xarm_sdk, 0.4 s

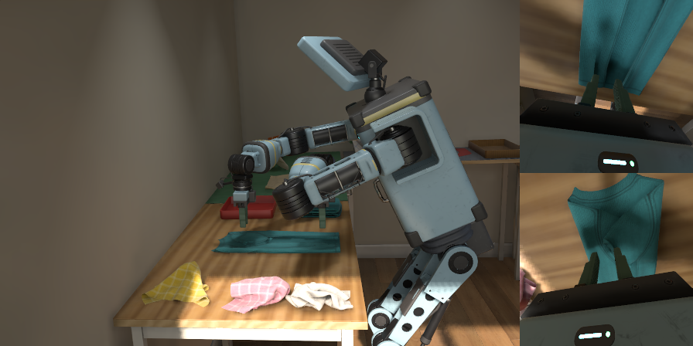R 558 26 873, 2 1 -100, -1 -100 -1, 28. L 284 28 868, 0 0 -100, 0 -100 0, 28. Base. Camera 253 1685 1430, 14 -97 -22, -99 -13 -6
right.set_servo_cartesian([558.1, 26.4, 873.1, -179.2, -1.1, -0.6])
right.set_gripper_position(213)
left.set_servo_cartesian([283.9, 28.4, 867.8, 180.0, 0.1, 0.0])
left.set_gripper_position(213)
base.move(0.0, 0.0, 0.0)

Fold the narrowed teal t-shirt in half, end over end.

right.set_servo_cartesian([559.2, 8.4, 882.1, -179.3, -0.3, -0.5])
right.set_gripper_position(236)
left.set_servo_cartesian([295.8, 29.6, 876.4, 180.1, 0.1, 0.0])
left.set_gripper_position(236)
base.move(-0.1, 0.0, 0.0)
